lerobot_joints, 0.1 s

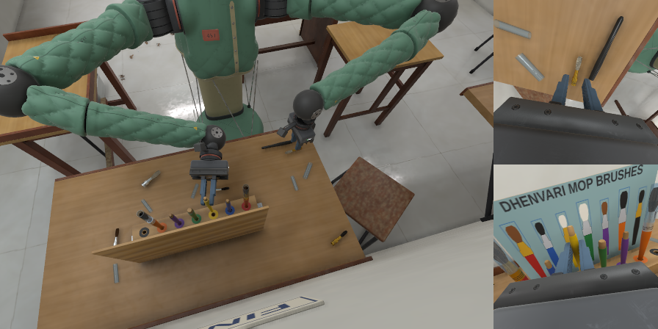R joints 108 40 -125 126 4 -96 -62, 797 -181 158, 96 -26 -5, -26 -97 -1, 14. L joints 105 49 -108 125 93 -79 -11, 624 172 61, 1 1 -100, -100 -8 -1, 27. Torso joints 534. Base. Camera 1032 -121 807, -44 11 -89, 25 97 0
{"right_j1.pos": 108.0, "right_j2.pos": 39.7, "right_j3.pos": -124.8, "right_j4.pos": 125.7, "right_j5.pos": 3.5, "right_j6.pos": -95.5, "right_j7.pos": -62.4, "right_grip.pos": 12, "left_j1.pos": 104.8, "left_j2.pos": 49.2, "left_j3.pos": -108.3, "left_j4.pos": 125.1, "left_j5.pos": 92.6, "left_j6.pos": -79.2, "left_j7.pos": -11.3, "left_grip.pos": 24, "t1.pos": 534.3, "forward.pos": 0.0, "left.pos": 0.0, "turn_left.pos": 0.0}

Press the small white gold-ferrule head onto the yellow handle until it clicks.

{"right_j1.pos": 107.6, "right_j2.pos": 39.1, "right_j3.pos": -125.3, "right_j4.pos": 124.9, "right_j5.pos": 2.1, "right_j6.pos": -95.5, "right_j7.pos": -62.5, "right_grip.pos": 0, "left_j1.pos": 104.2, "left_j2.pos": 49.7, "left_j3.pos": -108.4, "left_j4.pos": 125.2, "left_j5.pos": 92.3, "left_j6.pos": -78.7, "left_j7.pos": -10.9, "left_grip.pos": 24, "t1.pos": 534.3, "forward.pos": 0.0, "left.pos": 0.1, "turn_left.pos": 0.0}
